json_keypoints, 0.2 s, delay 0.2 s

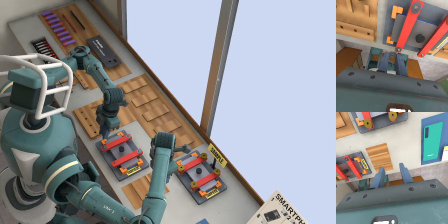R 353 -311 173, 0 -1 -100, -1 -100 1, 40. L 284 22 92, -27 0 -96, 1 -100 0, 19. Base. Camera -154 -991 1545, 39 51 -77, 84 -55 5
{"right": {"points": [352.7, -310.2, 293.0, 353.4, -280.7, 172.8, 352.7, -341.1, 173.2]}, "left": {"points": [316.5, 22.4, 208.0, 284.6, 3.0, 92.3, 284.3, 41.9, 92.4]}, "base": [0.0, 0.0, 0.000]}

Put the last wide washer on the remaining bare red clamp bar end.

{"right": {"points": [352.6, -310.3, 293.1, 353.3, -280.8, 173.0, 352.5, -341.1, 173.3]}, "left": {"points": [313.5, -76.8, 191.2, 270.6, -94.4, 79.3, 270.3, -61.3, 79.1]}}
